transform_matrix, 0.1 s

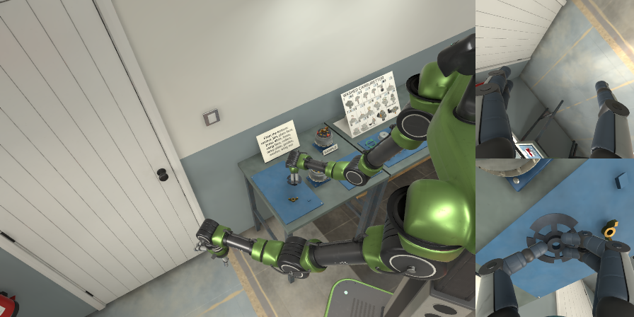R 560 -410 881, -1 5 -100, -37 93 5, 19, tips 0 -19 130, 12 17 131, -12 17 131. L 727 220 1018, 48 0 -88, -88 0 -48, 126, tips 0 75 145, 12 -74 147, -12 -74 147. Base. Camera 211 614 2184, 40 -58 -71, -89 -43 -15
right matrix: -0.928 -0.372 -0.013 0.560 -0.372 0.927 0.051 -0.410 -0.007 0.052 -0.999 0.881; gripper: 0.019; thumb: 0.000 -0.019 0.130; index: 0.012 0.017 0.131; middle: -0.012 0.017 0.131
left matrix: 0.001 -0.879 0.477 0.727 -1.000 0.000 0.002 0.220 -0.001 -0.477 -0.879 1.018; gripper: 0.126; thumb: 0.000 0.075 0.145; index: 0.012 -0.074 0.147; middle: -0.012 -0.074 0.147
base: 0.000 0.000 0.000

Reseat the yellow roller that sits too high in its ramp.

right matrix: -0.928 -0.372 -0.007 0.562 -0.372 0.927 0.051 -0.407 -0.013 0.050 -0.999 0.852; gripper: 0.004; thumb: 0.000 -0.010 0.125; index: 0.012 0.011 0.128; middle: -0.012 0.011 0.128
left matrix: 0.001 -0.878 0.479 0.727 -1.000 0.000 0.002 0.220 -0.002 -0.479 -0.878 1.018
